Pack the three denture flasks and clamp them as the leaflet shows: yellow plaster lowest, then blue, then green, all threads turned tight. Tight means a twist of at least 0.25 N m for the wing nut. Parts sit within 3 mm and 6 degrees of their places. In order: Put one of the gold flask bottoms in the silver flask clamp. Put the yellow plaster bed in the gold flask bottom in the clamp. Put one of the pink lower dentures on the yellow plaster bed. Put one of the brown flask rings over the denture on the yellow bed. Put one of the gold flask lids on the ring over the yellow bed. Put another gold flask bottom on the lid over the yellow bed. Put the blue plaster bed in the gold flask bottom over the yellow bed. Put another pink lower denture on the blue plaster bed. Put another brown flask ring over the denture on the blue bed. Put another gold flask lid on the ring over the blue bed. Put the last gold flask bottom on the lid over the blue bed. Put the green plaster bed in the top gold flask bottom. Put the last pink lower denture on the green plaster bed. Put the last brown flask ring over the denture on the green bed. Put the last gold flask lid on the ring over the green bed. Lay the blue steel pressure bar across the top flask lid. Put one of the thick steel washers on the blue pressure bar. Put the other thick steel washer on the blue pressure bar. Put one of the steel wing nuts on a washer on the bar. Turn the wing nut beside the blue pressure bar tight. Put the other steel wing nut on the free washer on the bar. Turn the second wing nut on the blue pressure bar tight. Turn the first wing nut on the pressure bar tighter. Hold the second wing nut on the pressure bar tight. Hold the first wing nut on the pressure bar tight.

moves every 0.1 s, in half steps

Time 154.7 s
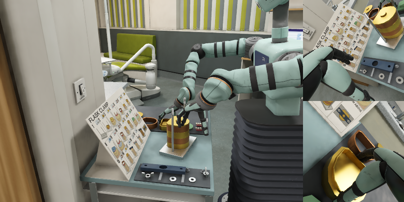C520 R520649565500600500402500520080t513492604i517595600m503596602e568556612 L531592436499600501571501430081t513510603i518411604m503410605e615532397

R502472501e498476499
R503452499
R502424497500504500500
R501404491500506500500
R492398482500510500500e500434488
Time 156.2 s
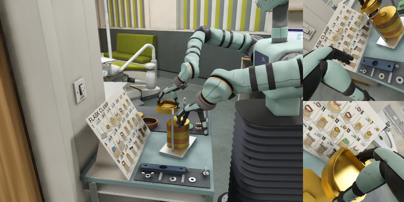C520 R519605522500600500411500545080t512492604i518595600m504596602e566528574 L531592436500600501571501430081t513510603i518411604m503410605e615531397

R561514438
R546520460
R528522479
R513512494
R506500501498502499500
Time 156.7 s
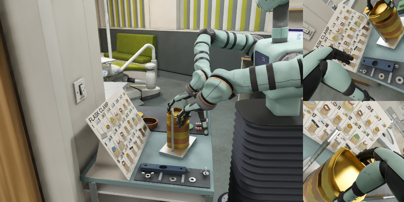C520 R529611511499600500411499546080t512492604i518595600m504596602e568531564 L531592436499600501571501430081t513510603i518411604m503410605e615531397

Rt502534502m500485502
R503494502500500500500
hold
R502496501499500502500
R502500504495500504500
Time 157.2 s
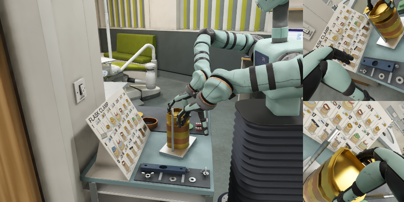C520 R529611511500600499412500547080t513492604i518595600m504596602e568531564 L531592436499600501571501430081t513510603i518411604m503410605e615531397

R502506504
R503510502
R503510502
R503508502
hold
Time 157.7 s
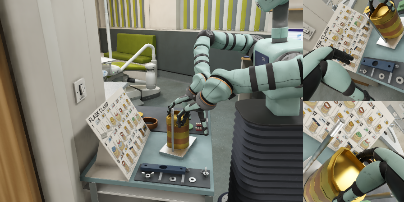C520 R529615512498600498412500547080t513492604i518595600m504596602e568533564 L531592436499600501571501430081t513510603i518411604m503410605e615531397

hold
R503498502t501525503i499485504m500488502
Rt500508502i500495502m500496501
R502498501t500499500i500501500m500501500
Rt500499499i500501499m500501499
Rt500499499i500502499m500502499
Rt500499499i500502498m500502498
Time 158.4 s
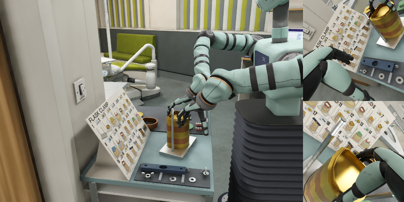C520 R529615512498600498412500547080t513489603i518598599m504598601e568533564 L532592436499600501571501430081t513510603i518411604m503410605e615531397

Rt500496498i500504497m500504497
Rt500497498i500503498m500503498
Rt498494497i500501500m500501500
Rt498494497i500499501
R503494502t498494497i500498501
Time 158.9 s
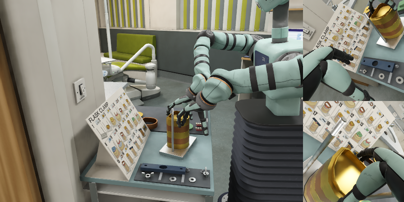C520 R529615511498600498412500547080t512483600i518601597m504601599e568533564 L532592436499600501571501430081t513510603i518411604m503410605e615531397

R503478502t501496498m500499500
R504460505t502501501i500497502m500496502
R509440517t501509505i500492505m500490505
R514424531500496500500t501511505i500490506m500487505
R522420547501492498500t500509504i500489506m500488504
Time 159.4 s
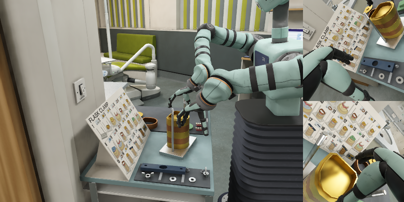C520 R531603515498600497411499546080t513486602i518593602m504592604e569523569 L531592436499600501571501430081t513510603i518411604m503410605e615531397

R527428562501490498500t500509502i500488503m500489501
R528446571503490499500t500510502i500489502m500489501
R528470576503490499500t500508501i500490500m500488500
R525504577502490497500t500503500i500489500m500488500
R522534575502490497500t500501500i500489500m500495500
